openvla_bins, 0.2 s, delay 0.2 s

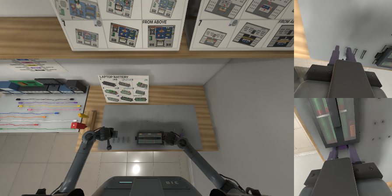R 157 347 845, 0 36 93, 0 -93 36, 36. L -272 305 817, 0 36 93, 100 -1 0, 25. Base. Head 0 69. Camera 947, 0 -36 -93

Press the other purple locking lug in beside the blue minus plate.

156 120 120 128 144 171 99 128 128 128 128 128 128 68 128 128 128 128 128
